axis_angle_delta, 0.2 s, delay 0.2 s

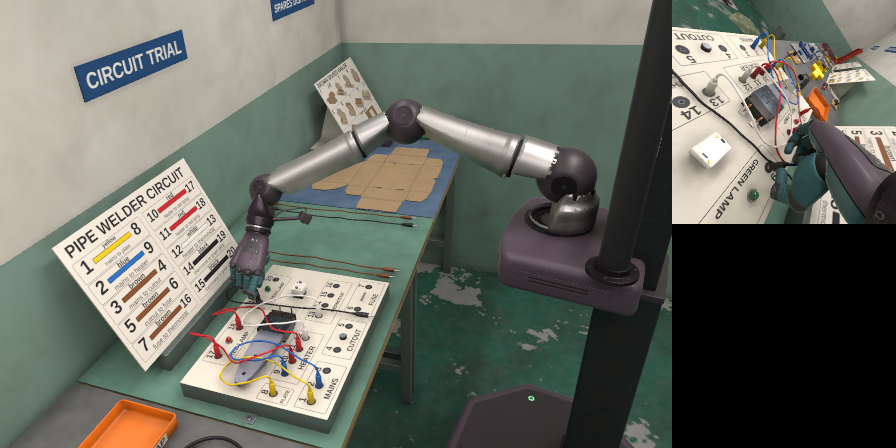R 640 342 849, 14 8 -99, -35 94 2, 12, tips 17 28 106, 18 66 108, 6 44 74, -10 40 67, -22 39 60. Base. Camera -59 1083 1591, 46 -73 -50, -86 -50 -7

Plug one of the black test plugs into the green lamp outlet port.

position: 0.0 0.0 0.4; rotation: -0.41 0.87 -0.26 9.4; gripper: 1.2; thumb: 0.0 0.0 0.0; index: -0.1 0.0 0.0; middle: 0.1 0.0 0.0; ring: 0.0 0.0 0.0; little: 0.0 0.0 0.0
base: 0.0 0.0 0.0
